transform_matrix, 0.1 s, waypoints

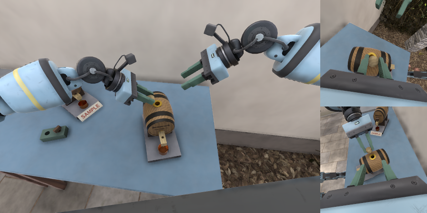R 519 -134 290, 16 72 -68, 98 -20 1, 46. L 524 -16 217, 3 -75 -66, -100 -4 0, 27. Base. Camera 169 -9 592, 64 -8 -77, -12 -99 0
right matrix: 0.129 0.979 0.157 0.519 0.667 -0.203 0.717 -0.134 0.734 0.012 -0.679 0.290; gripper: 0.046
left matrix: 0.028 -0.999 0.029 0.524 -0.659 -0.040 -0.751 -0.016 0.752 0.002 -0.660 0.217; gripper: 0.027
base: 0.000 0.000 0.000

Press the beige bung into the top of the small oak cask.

right matrix: 0.113 0.982 0.154 0.519 0.667 -0.190 0.721 -0.135 0.737 0.021 -0.676 0.291
left matrix: 0.029 -0.999 0.040 0.529 -0.645 -0.049 -0.763 -0.038 0.764 -0.004 -0.646 0.212; gripper: 0.000
base: 0.000 -0.001 0.000
